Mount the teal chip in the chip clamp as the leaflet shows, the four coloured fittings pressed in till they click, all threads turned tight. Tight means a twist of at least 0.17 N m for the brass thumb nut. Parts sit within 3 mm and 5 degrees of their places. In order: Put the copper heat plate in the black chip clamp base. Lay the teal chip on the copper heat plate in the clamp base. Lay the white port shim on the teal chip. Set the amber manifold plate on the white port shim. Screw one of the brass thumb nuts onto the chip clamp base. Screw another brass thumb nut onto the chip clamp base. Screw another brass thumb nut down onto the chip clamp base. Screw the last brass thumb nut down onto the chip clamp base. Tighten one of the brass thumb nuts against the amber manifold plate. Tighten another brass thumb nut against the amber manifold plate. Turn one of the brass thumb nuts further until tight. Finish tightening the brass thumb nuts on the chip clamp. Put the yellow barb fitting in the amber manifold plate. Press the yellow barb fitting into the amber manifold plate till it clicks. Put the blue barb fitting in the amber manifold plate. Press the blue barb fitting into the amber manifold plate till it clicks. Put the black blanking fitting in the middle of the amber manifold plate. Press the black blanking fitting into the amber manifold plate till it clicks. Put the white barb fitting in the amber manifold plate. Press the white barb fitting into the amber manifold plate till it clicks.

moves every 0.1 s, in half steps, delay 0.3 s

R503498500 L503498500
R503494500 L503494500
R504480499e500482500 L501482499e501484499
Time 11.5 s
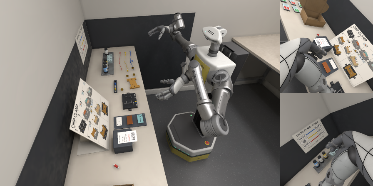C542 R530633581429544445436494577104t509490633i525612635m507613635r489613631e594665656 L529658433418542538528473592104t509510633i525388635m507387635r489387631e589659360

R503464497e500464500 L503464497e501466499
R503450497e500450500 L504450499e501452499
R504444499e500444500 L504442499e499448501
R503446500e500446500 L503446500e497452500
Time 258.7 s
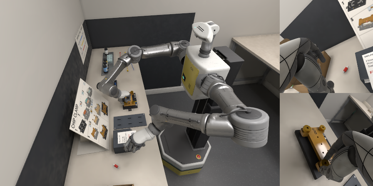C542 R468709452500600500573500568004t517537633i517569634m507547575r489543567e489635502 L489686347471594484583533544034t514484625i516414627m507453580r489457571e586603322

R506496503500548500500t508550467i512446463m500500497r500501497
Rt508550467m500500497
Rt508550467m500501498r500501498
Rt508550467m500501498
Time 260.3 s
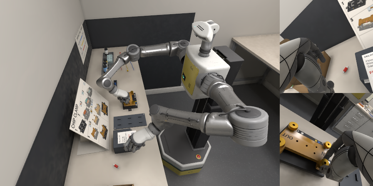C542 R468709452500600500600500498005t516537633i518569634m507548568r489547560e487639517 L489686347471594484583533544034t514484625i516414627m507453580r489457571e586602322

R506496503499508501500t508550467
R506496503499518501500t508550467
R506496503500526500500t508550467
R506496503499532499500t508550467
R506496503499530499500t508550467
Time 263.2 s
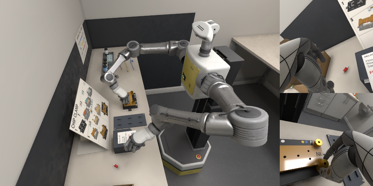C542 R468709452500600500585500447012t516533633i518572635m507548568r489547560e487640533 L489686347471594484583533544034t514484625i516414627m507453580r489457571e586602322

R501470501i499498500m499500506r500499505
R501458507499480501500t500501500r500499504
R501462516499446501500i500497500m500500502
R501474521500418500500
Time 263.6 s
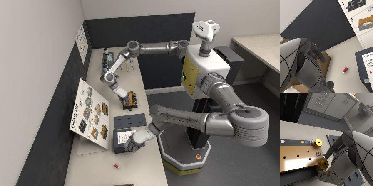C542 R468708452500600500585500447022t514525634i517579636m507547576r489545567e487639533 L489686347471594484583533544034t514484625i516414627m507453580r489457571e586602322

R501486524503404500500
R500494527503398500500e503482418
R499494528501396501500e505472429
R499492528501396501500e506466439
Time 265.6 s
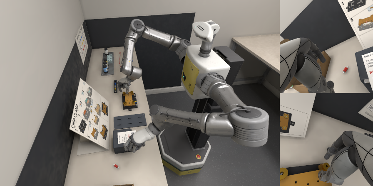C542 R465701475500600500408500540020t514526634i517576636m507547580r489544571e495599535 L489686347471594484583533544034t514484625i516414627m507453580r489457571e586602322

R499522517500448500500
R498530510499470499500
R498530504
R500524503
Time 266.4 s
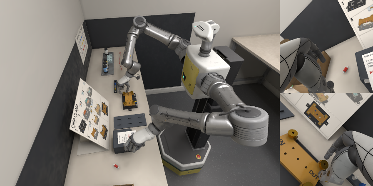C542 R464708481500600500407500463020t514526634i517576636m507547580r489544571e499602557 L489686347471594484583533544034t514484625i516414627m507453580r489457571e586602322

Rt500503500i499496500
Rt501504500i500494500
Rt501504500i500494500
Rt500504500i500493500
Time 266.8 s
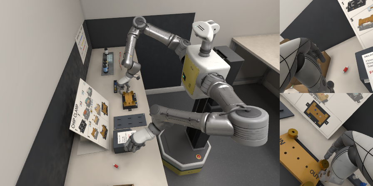C542 R464708481500600500407500464020t514526634i517576636m507547580r489544571e499602557 L489686347471594484583533544034t514484625i516414627m507453580r489457571e586602322

Rt500504500i500494500
hold
Rt500504500i500499499
Rt501510498i502486496
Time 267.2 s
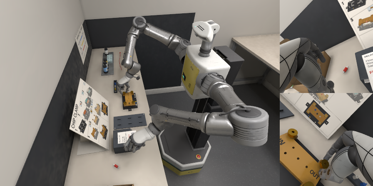C542 R464708481500600500407500464011t515531634i516569636m507547580r489544571e499602557 L489686347471594484583533544034t514484625i516414627m507453580r489457571e586602322

Rt504532487i507464484m500500497r500500497
Rt507549471i512449466
R503498503500504500500t508553465i513446459m500500496r500500497
R503498503500514500500t509553465i514445459m500500497r500500497
R500496503500530500500t508551467m500500497r500500497
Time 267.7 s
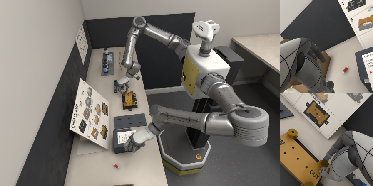C542 R464708481500600500407500464007t516534634i517566636m507547580r489544571e499602557 L489686347471594484583533544034t514484625i516414627m507453580r489457571e586602322

R499496501501552501500t507548469i514442459m500500497r500500497
R496496501501566501500t507547469i514441458m500500497r500501497
R496496501500572500500t507548469m500500497r500501497e480510440
R497496503500572500500t507548469m500500497r500501497
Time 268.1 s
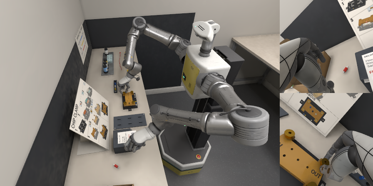C542 R465709481501600500403501478004t517539633i516570635m507547575r489544566e498603556 L489686347470594484583533544034t514484625i516414627m507453580r489457571e586602322

R497496503501572501500t507548469i514442459m500500497r500501497
R497496503501572501500t507548469m500500497
R498496504500572500500t507548469m500501498r500501499
R497496506500572500500t507548469m500501498r500501499
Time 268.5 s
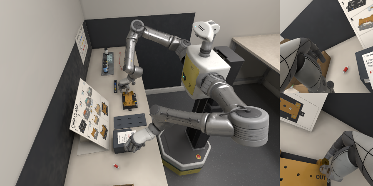C542 R465709481500600499404501527004t517538633i517569635m507547571r489545562e494605545 L489686347471594484583533544034t514484625i516414627m507453580r489457571e586602322

R497496506500572500500t507548469
R498496504500574500500t507548468
R498496507501574499500t507548469
R498496507501572499500t507548469e491528467
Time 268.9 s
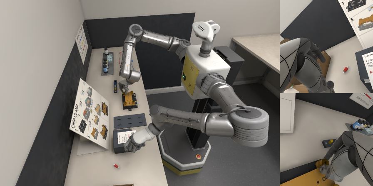C542 R465709481500600499424500565005t517538633i517569635m507548568r489546560e491609535 L489686347471594484583533544034t514484625i516414627m507453580r489457571e586602322

R500496506500572500500t507549468
R501496507500558500500t507548468
R501496507500532500500t506548468
Rt507548468
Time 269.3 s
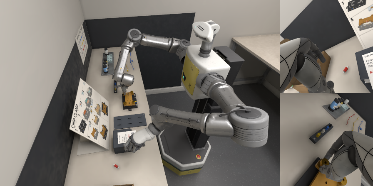C542 R465709480500600500472500596005t517538633i517569635m507548567r489547560e489615528 L489686347471594484583533544034t514484625i516414627m507453580r489457571e586602322

Rt507548469
Rt507548469
R501496507500506500500t507548469
R501496507500516500500t507548468
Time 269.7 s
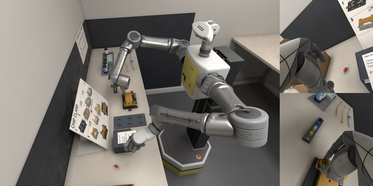C542 R465709480500600500491500600005t517538633i517569635m507548567r489547560e488618526 L489686347471594484583533544034t514484625i516414627m507453580r489457571e586602322

R501496507500532500500t507548468
R501496507500550500500t507548468
R501496507500562500500t506548469
R503496509500568500500t506548469
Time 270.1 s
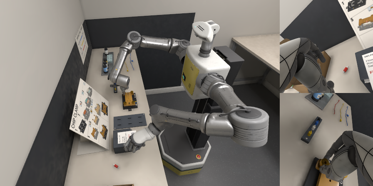C542 R465709480500600500497500600005t517538633i517569635m507548567r489547560e488618526 L489686347471594484583533544034t514484625i516414627m507453580r489457571e586602322

R503496509500568500500t506548469
R503496509500568500500t507549468i513442459
R503496509500554500500t507549468
R501496507500530500500t507549468
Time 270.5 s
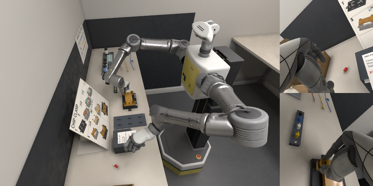C542 R464709480500600500539500592005t517537633i517569635m507548567r489547560e488624525 L489686347471594484583533544034t514484625i516414627m507453580r489457571e586602322

Rt508549467i514444462
Rt507549467i513444462
Rt507548468
R498496513t503528487i506467486
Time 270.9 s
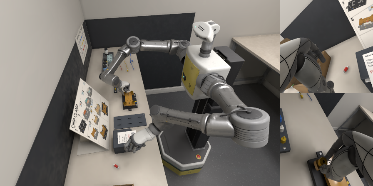C542 R465709479500600500564500577003t517539632i517568634m507548567r489547560e487628527 L489686347470594484583533545034t514484625i516414627m507453580r489457571e586602322

R500496511t500499500i500499500
R500496508i500501500
R500498503i500502500
R500498500t501503499i500502500
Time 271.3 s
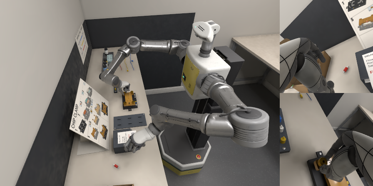C542 R465709479500600500564500577004t516537633i517567635m507548567r489547560e487628527 L489686347471594484583533544034t514484625i516414627m507453580r489457571e586602322

Rt501502499
Rt500498499i500505500m500500501r500500501
Rt499491500i500510500m500499506r500498505
R503496503t498489501m500498508r500497507
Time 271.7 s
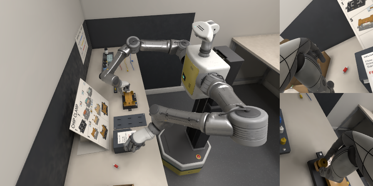C542 R465709480500600500564500577009t516535633i517570635m507548567r489547560e487628527 L489686348471594484583533544034t514484625i516414627m507453580r489457571e586602322

R501492504t499493501i500504500m500498508r500497507
R501486504m500500506r500499506
R501480507i500498501m500501504r500500504
R501476507i500497501m500501503e503482500
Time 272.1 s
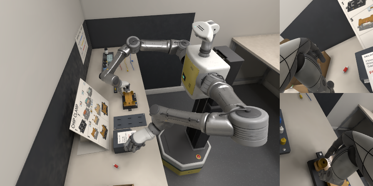C542 R465708480500600500564500577021t515526633i516579635m507547574r489544566e487628527 L489686347471594484583533544034t514484625i516414627m507453580r489457571e586602322

R501474507i500497500r500500501e503478497
R500478506e503480494
hold
hold
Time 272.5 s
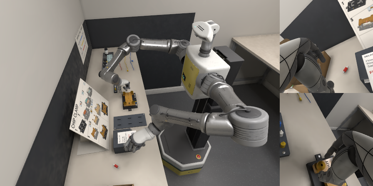C542 R465704481500600500564500577021t514525634i517577636m507547579r489543571e487626527 L489686347471594484583533544034t514484625i516414627m507453580r489457571e586602322

hold
R503502503t500502500i499498500
R503504503500498500500i500498500
R501514501500490500500t500510498i501489498m500500498r500500498
R501522501500482500500t500500501i500499500m500500501r500500501
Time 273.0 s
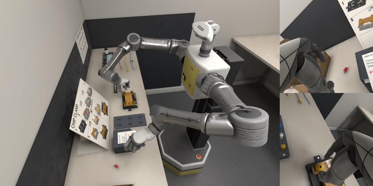C542 R465702481500600500564500577021t514525634i517576635m507547580r489543571e488622527 L489686347471594484583533544034t514484625i516414627m507453580r489457571e586602322

R501524501499474501500t500504499i500495499m499500500r500500501
R501520501499462501500t499497501i499505501m500500501
R503512503500432500500
R503504503500402500500
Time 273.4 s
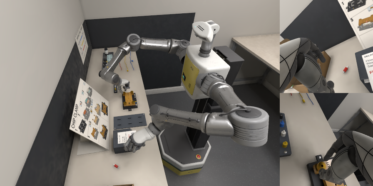C542 R464705481500600500559500581011t515531633i517569634m507547579r489543570e488624526 L489686347471594484583533544034t514484625i516414627m507453580r489457571e586602322

R503498503500388500500i500501500
R503496503500386503500e511448512
R503496503500386503500
R501496501500388500500
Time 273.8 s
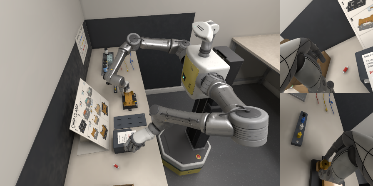C542 R464709481500600500517500599016t515528634i516574635m507547580r489543571e488620525 L489686347471594484583533544034t514484625i516414627m507453580r489457571e586602322

R503498503500388500500
R503498503500390500500
R503498503500404500500e519470562
R503496503499426501500
